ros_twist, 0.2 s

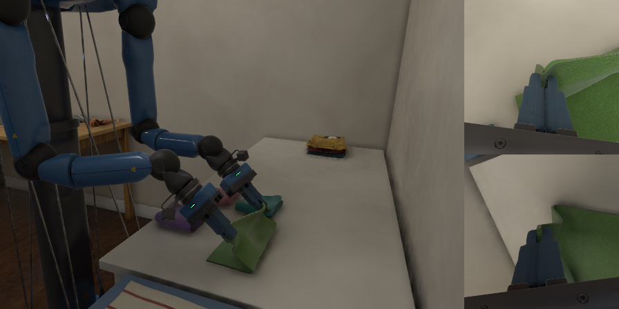R 571 -72 894, 73 11 -68, -68 1 -73, 3. L 576 119 890, 76 -5 -64, -37 -85 -37, 5. Base. Camera 866 -692 1287, -41 87 -28, 90 43 2

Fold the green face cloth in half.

right_twist: {linear: {x: -0.030, y: -0.004, z: -0.023}, angular: {x: 0.01, y: -0.10, z: -0.01}}
right_gripper: {position: 0.000}
left_twist: {linear: {x: -0.028, y: -0.002, z: -0.022}, angular: {x: -0.01, y: -0.07, z: -0.02}}
left_gripper: {position: 0.000}
cmd_vel: {linear: {x: 0.000, y: 0.000}, angular: {z: 0.00}}
